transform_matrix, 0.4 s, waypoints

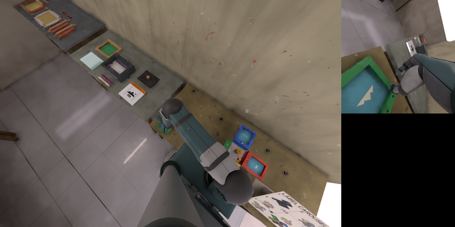R 178 500 861, 35 8 -93, -22 98 0, 20, tips 15 22 124, 16 71 125, 6 43 74. Base. Camera -18 211 1868, 27 24 -93, 66 -75 0
matrix: -0.912 -0.218 0.347 0.178 -0.204 0.976 0.077 0.500 -0.355 -0.001 -0.935 0.861; gripper: 0.020; thumb: 0.015 0.022 0.124; index: 0.016 0.071 0.125; middle: 0.006 0.043 0.074
base: 0.000 0.000 0.000

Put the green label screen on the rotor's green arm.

matrix: -0.913 -0.219 0.345 0.177 -0.205 0.976 0.078 0.499 -0.354 0.000 -0.935 0.852; index: 0.015 0.071 0.125
